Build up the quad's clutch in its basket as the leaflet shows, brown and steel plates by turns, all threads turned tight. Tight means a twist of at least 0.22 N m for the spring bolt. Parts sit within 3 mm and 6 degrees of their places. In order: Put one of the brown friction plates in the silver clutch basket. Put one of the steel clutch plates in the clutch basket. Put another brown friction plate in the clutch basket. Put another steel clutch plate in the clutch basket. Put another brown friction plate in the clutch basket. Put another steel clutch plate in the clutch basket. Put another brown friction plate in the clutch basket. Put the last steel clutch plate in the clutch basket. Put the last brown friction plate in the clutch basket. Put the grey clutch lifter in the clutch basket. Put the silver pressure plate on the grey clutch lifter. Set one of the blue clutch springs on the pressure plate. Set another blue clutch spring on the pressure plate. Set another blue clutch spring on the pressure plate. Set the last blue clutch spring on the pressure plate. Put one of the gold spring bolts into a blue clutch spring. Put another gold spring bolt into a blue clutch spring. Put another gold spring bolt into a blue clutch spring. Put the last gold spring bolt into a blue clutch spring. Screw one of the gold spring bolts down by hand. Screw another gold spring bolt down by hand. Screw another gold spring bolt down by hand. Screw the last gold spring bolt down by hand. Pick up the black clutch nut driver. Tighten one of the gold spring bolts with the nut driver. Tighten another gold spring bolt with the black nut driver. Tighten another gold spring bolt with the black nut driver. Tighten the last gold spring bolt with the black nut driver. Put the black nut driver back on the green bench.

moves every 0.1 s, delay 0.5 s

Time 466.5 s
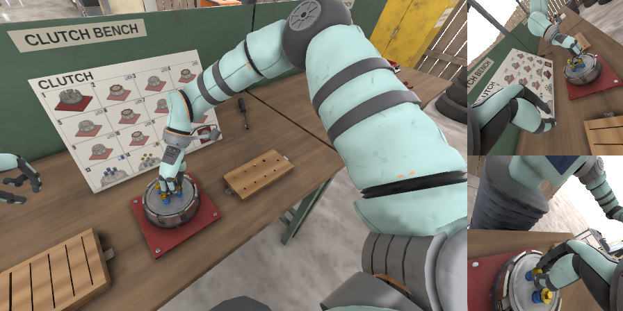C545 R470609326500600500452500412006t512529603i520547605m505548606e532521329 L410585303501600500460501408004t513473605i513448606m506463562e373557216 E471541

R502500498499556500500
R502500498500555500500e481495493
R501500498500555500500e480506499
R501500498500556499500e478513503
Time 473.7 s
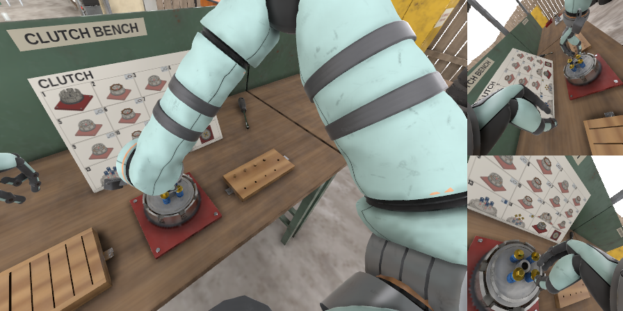C545 R470604325500600500496500600015t511526603i521552605m506554606e519506315 L411584303501600501460501408004t513473605i513448606m506463562e374557216 E471541

R497499496500451500500e518499502
R497499496499451500500e495484490
R495499496499452501500
R493497497500452501500e450473470
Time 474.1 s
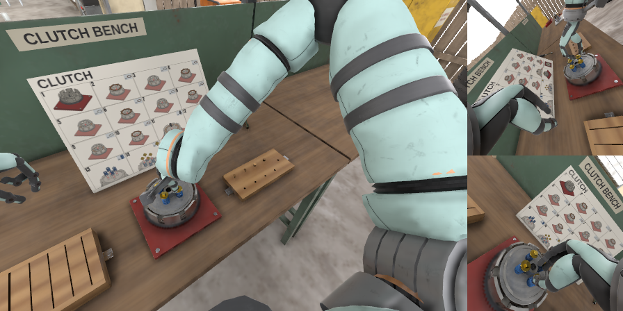C546 R468604324501600500432501574017t512525604i521554605m505554605e535511324 L410584303501600500460501408004t513473605i513448606m506463562e373557216 E471541

R494497496500452501500e460492482
R497498494499452499500e479512501
R500499496499452499500e491525514
R501499498500452500500e495532519
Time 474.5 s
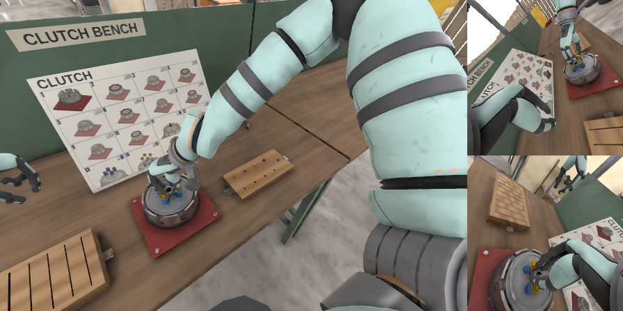C546 R466605322501600500400501508017t512525605i520554606m505554605e542510325 L410584303501600500460501408004t513473605i513448606m506463562e373557216 E471541

R502500499500452500500e491534516
R502499500500452499500
R501499499500458499500
R500498498500467500500
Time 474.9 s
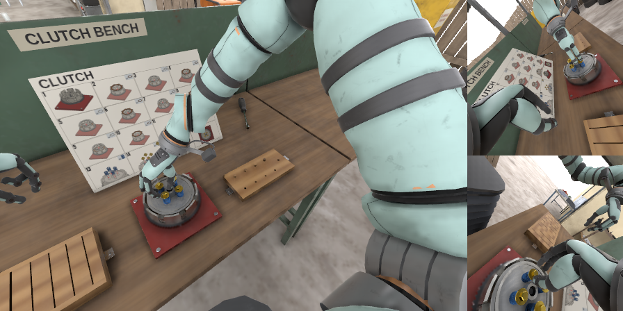C545 R464604321500600500421500438017t512525605i521554606m505554605e527506319 L411585303501600500460501408004t513473605i513448606m506463562e374557217 E471541

R501500498500479500500
R503504499
R503506499
R502507499
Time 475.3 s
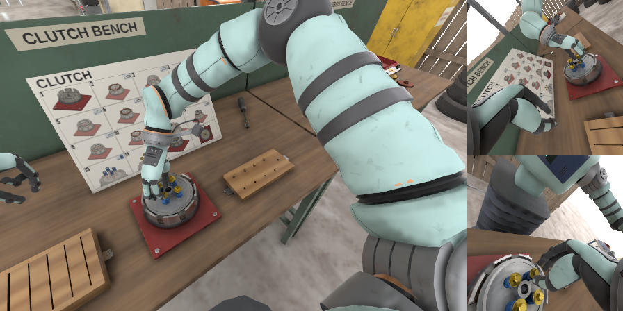C546 R463604320500600500483500402017t512525605i520554606m505554605e522518323 L410584303500600500460500408004t513473605i513448606m506463562e373557216 E471541

R501505499
hold
hold
Rt501500500
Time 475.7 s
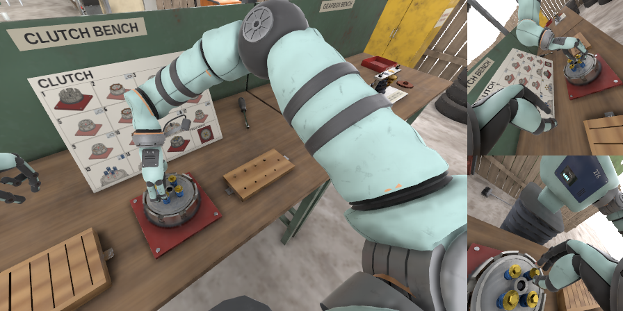C546 R464606320500600500508500400017t512525605i520554606m505554605e516522323 L411584303501600500460501408004t513473605i513448606m506463562e374557216 E471541

hold
hold
R502498500
hold
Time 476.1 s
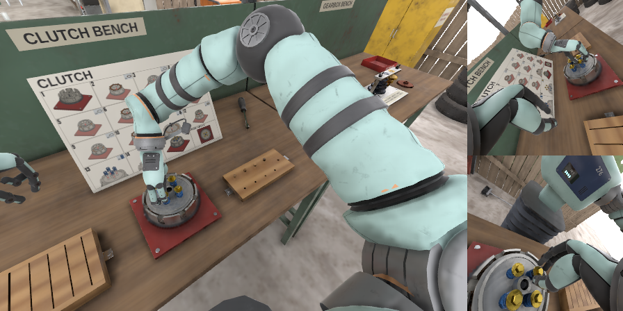C546 R463608320500600500508500400017t512525605i520554606m505554605e515524323 L411584303501600500460501408004t513473605i513448606m506463562e373557216 E471541

R502499500
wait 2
Rt500501500i499498500
Rt500505500i499493500m500495500
hold
Rt500503500i500498499m500495500
Ri500496499m500499500
Rt501508497i499494498m500497498
hold
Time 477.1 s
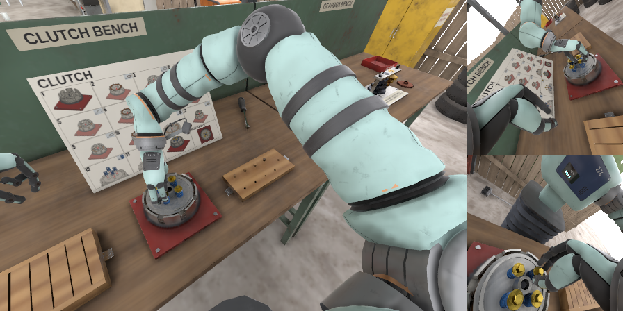C546 R464608320500600500508500400017t513524605i520554606m505554605e516524323 L411584303501600500460501408004t513473605i513448606m506463562e373557216 E471541

R502499500500507500500t500508498i499495499e507503505
R502499500500520500500i499495499m500496498
R502499499500534500500t501507499m500495498
R501500499500546501500t502508497i499495498m499494497
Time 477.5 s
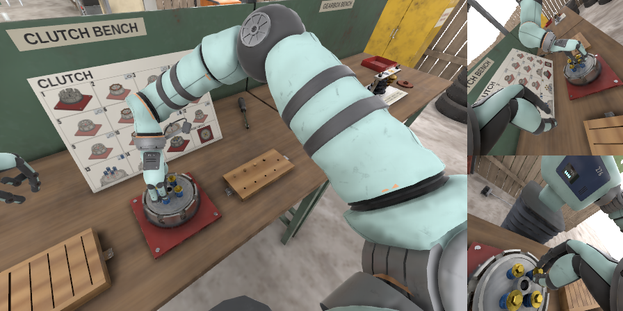C546 R464607321500600500508500400011t513527605i520550606m505551606e516524323 L411584303501600500460501408004t513473605i513448606m506463562e373557216 E471541

R501500500500553501500t502510497i499494498m499493497
R501500500500555500500t502512496i499493497
R501500499500555500500t501513496m500493497
R501500499500554500500
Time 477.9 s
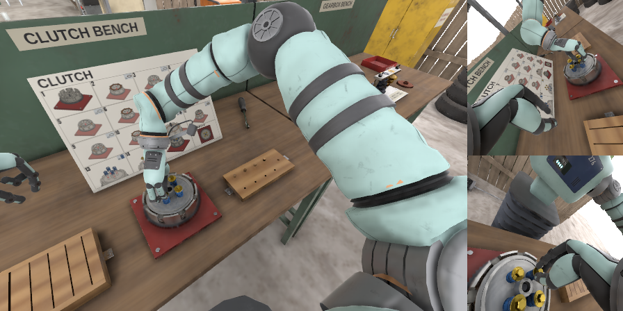C546 R464607320500600500487500401007t512530604i520547606m506551606e519523325 L411584303501600500460501408004t513473605i513448606m506463562e373557216 E471541

R501499499499554500500t502515495i498492497m500493497
R501499499500555500500t503516494m500492496
R502500499500555500500t503517493
R501500499500555500500t503518493i497491497m499491496
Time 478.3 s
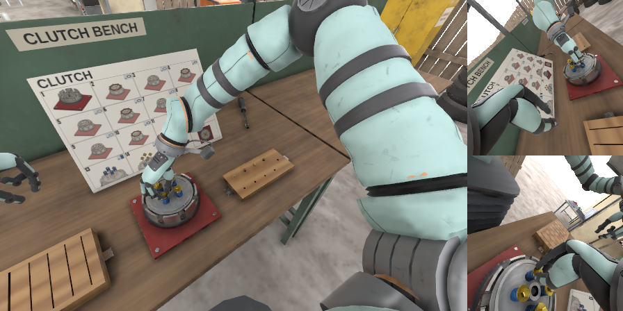C546 R463607320500600500420500440006t512530604i520546605m505550605e532515326 L410584303501600500460501408004t513473605i513448606m506463562e373557216 E471541

R501500499500554500500e472498488
R501499499500554500500e475510496
R502500499500554499500e469508490
R502500499499554499500
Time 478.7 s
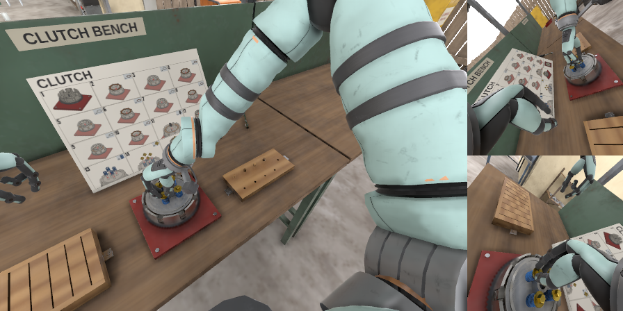C546 R463607321500600500402500519006t511530604i521546605m505550605e532506321 L410584303501600500460501408004t513473605i513448606m506463562e373557216 E471541

R501500499500548499500t501509497i499496498m500496498
R501500498500538499500t499500500i500500499m500501500
R502500498500516500500t500499500i500501500m500501500
R502500499500490500500t500498500i500501500m500502500
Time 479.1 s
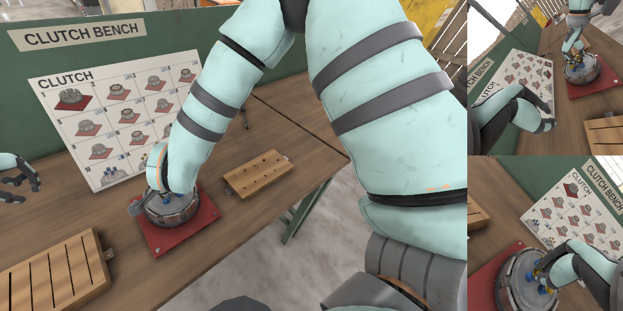C545 R463607321499600500448499586005t511530604i520546606m504550605e523506317 L410584303501600500460501408004t513473605i513448606m506463562e373557217 E471541

R502500500499468500500t500497500i500502500m500502500
R502500500499453500500t500496500i500504500m500504500
R502500499500447501500t500495500i500505500m500502500
R501499499500445501500
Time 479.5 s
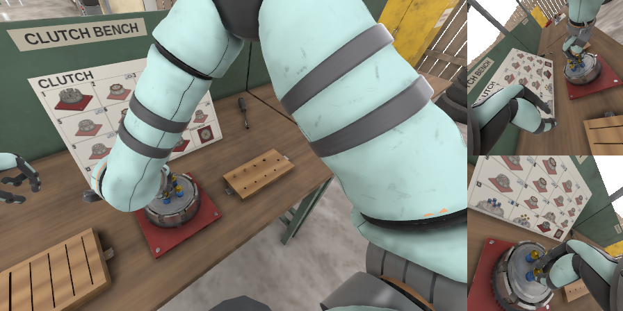C545 R464607321500600500509500600007t511529604i520547605m504551606e508506307 L411584303501600500460501408004t513473605i513448606m506463562e374557217 E471541

R501499499500445500500t500499500i499503500
R501499499500445500500t500501500e533506514
R501498499500445501500t501501500i500502500
R501498499500444501500
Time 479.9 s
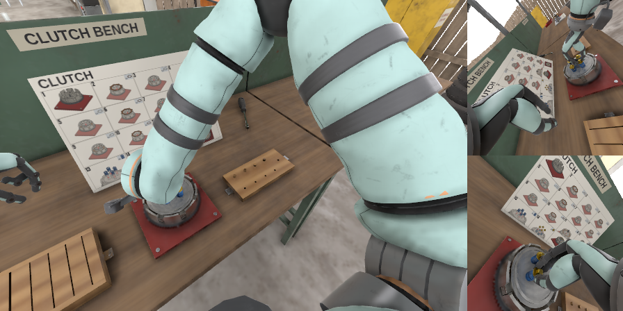C546 R464608321501600500458500591013t511526604i520550605m504554605e516506314 L411584303501600500460501408004t513473605i513448606m506463562e373557217 E471541

R501498499499444500500m501500500
R501498499499445500500t501500500i500499500m501499500e477501494
R501498499500445500500t501504500i500495500m501495500e483517505
R502499500500445500500e489529513
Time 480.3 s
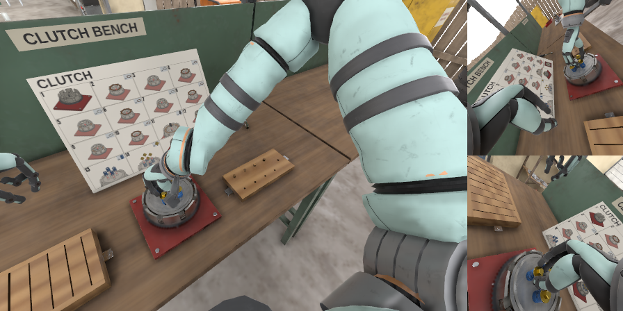C546 R463608320501600500405501530017t511524604i519554605m504554605e534510324 L410584303501600500460501408004t513473605i513448606m506463562e373557216 E471541

R503499501500446500500t501504500i500495500m500494500
R503499501500446500500t500499500i500494500m500494500
R501499499500453499500t500501500i500499500m500497499
R501500499500463499500t501508498i499495498m500493497
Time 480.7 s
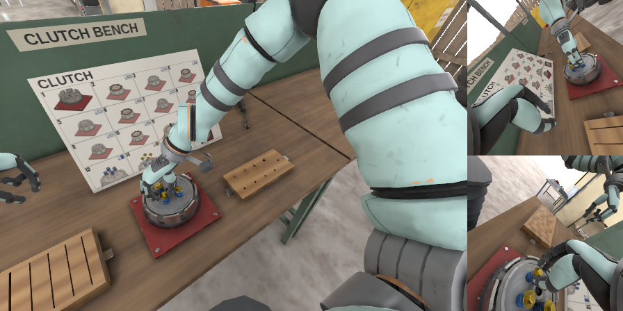C545 R463608320500600500414500449017t512524604i520554605m505554605e530509322 L410584303501600500460501408004t513473605i513448606m506463562e373557216 E471541

R502500500500484500500t501510497i499496498m500493496e494513502
R502500500500510501500t501510497i499495498
R503500500501532501500t501511497m499492496
R502500500501547500500t501511497i499494498
